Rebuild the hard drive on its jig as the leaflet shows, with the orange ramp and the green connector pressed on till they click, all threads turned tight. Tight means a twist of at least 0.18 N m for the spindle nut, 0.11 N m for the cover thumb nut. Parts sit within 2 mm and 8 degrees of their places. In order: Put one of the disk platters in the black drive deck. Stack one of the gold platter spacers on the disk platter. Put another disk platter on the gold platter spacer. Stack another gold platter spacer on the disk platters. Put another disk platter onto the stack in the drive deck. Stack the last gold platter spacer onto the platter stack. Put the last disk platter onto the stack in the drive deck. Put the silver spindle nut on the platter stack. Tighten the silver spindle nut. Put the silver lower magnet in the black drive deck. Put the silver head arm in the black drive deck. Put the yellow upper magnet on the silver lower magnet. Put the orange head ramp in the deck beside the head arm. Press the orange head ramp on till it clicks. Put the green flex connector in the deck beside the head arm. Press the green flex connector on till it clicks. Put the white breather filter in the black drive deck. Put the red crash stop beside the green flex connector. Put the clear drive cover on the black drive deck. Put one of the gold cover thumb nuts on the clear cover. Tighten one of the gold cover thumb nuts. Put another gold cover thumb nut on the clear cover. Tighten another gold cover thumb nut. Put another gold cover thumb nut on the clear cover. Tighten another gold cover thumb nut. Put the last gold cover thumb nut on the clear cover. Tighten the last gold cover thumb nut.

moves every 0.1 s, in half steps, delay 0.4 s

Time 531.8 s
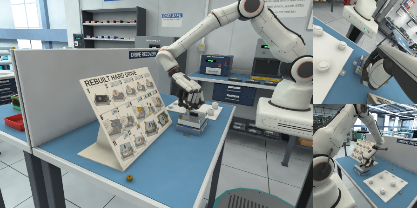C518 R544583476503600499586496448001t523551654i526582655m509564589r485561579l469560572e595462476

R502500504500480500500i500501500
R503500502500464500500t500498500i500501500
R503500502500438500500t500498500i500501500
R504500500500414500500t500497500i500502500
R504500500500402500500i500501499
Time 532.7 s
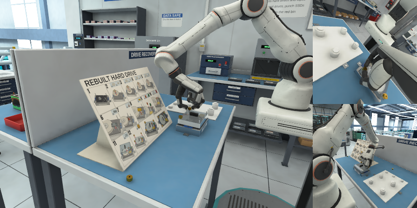C518 R544583477504600499600496503006t523547654i525586656m509564589r485561579l469560572e594462469

R504498500503402502500t501500500i500501501m500499506r501499502l500500502
R503496502502400501500m500500509r500499503l502498507
R503496502502400501500m500500509r500498509
R503498502502398501500t501500500m499500508l500500504
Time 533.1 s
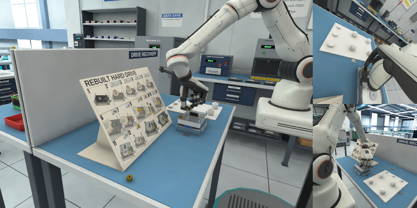C518 R544583477503600501571497570007t523546654i525586655m509563591r485560581l468559574e602456460

R503498502502400501500m499500503r500499506l500500502
R502496504501402503500m500500503r500500503l500500502
R503496502501408503500m500500502r500500503
R507498500501440503500l501500502
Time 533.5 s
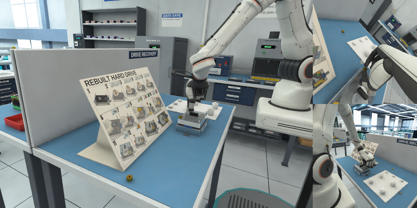C518 R544583478501600503504497600007t523546654i525587656m509562601r486558588l470557580e616446457

Rl501499501
R503498499499498502500l501499501
Rl500499501
hold
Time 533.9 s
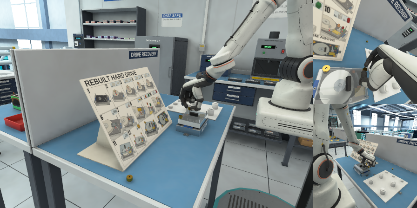C518 R544583478499600503439497579008t524546654i525587656m509562605r486557593l469557583e632439461

hold
Rt500505500i500495500
hold
Ri500495500
Rt500499500i500499499
Rt501505497i501493496m500500498r500500498l501500499
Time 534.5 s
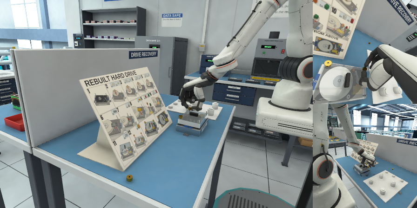C518 R545583478498600502436497577007t524546654i525587656m509562605r486557594l469556584e634438462

Rt502513493i503486492m500500495r500500496l501501496
Rt503518491i504482490
Rt502517492m500500495r500500496l501501496
R499498502500524500500t502518492i503482491m500500496r500500496l501501497
R497498501500566500500m500500496r499500496l501501497
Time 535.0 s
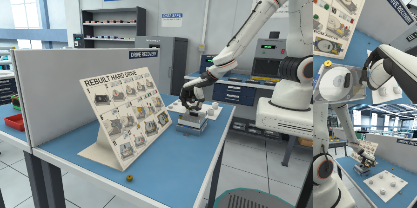C518 R545583478498600502436497577001t524550654i525584656m509562604r486557593l470556584e634438462

R498500499500596500500t502516493i500484492m500500496r499501496l500501497
R498500499500606500500t503519491i499483490m500500496r500501496l500500497
R498502499499606497500t505519491m500500496r500501496l500501497
R500502500499606497500m500501496r500501496l500501497
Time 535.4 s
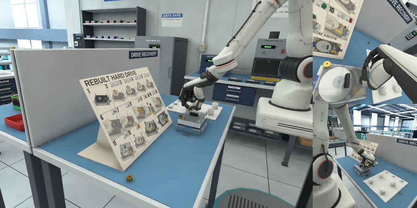C518 R545583478499600502447497585000t524550654i530582656m509562597r486557587l470557578e630439460

R500502500498608499500l500501497
R499502502498606499500m500502498r499502498l500501498
R497502501498606499500
R496502502498608499500
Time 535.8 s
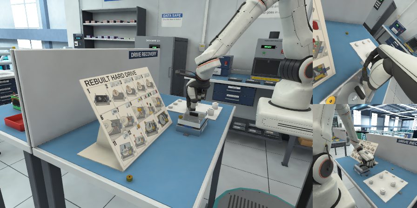C518 R545583477501600504523496597000t524550654i526582657m509562592r486558583l470558575e612448456

R498502503497608501500m500500499r500502499
R498502503497608501500
R499502506497606501500
R499502506497606501500
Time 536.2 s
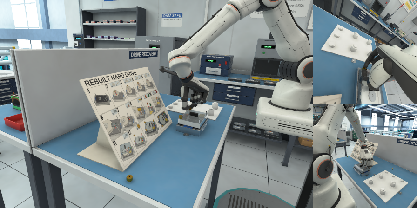C518 R545583477503600503580496560001t525550654i526582657m509564590r486560580l469560572e601456459

R500500504497584501500
R501500506496542502500
hold
R502500504499500502500
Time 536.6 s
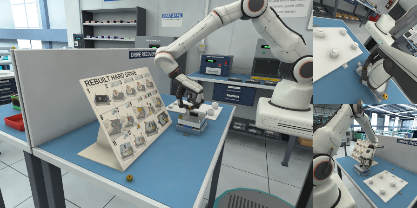C518 R544583476504600501599496484001t525551654i526582657m509564589r486561579l469560572e594463470

hold
hold
R502500504500496500500t501509496i501490495
R502500504500490500500t500499500i500499500
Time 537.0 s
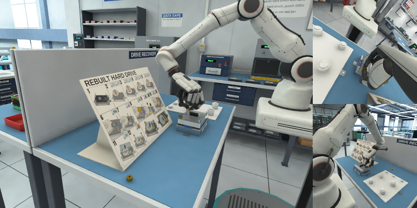C518 R544583476504600499585496448001t526551654i526583657m509564589r486561579l469560572e595462476

R502500504499478502500i500501500
R503500502499464502500t500498500i500502500
R503500502500438500500t500498500
R504500500502414501500t500497500i500502499
R506500499502400501500t500497500i500502499
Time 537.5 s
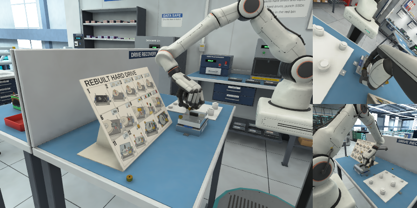C518 R544583477504600499587496451001t525551654i526583657m509564589r486561579l469560572e595462476

R506498499503398499500t500499500
R504496500503400499500t500499500m500499505r500498503l501498503
R503496502503402499500t499500500m500499508r500496505l500498505
R503496502503400499500m500499508r500497509l501497508
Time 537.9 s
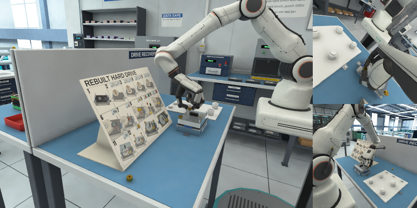C518 R544583477503600499600497493005t526548654i525586657m509564589r486561579l469560572e595462470

R504498500502400501500t499500500m500500509r500499506
R504498500503402502500m500500508r500500504l500500504
R505496503503400502500m500500503r500500503l500500502
R503496502502400501500m500500503r500500503l500500502
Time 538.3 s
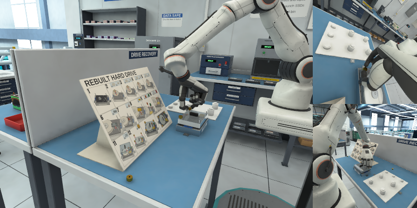C518 R544583477503600501571497571007t525546654i526587656m509563595r486558584l469557576e604453458

R502496504502400501500r500500503l501500502
R502496504501400503500r500500503l501500502
R503498502499410502500m500500501
R507498500499442502500l501499501
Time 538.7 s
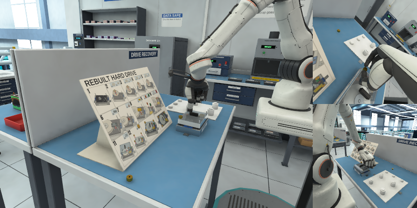C518 R544583478501600503513497599007t525546654i526588656m509562603r486558589l469557581e616446457

hold
Ri499500500m500500501
hold
R502500501
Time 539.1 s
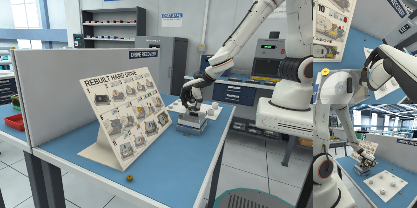C518 R544583478500600503439498579008t524546654i526588656m509562605r486558593l470556584e633438462

hold
hold
hold
Rt500505500i501495500
